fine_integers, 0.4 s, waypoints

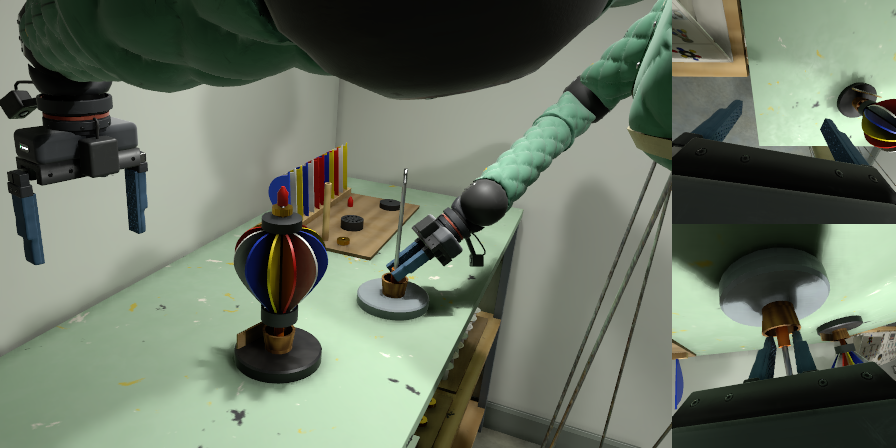R 519 43 72, 50 58 -64, -76 65 0, 24. L 578 624 291, 0 0 -100, 0 -100 0, 110. Base. Camera 14 948 547, 55 -76 -35, -80 -60 6
51901,4313,7156,-9613,20972,4527,2418,57845,62403,29134,31380,-51,-67,11000,0,0,0

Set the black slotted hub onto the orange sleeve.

50104,1585,10797,-9506,20971,4483,2418,57861,62406,29120,31388,-61,-77,11000,-1,-1,-1
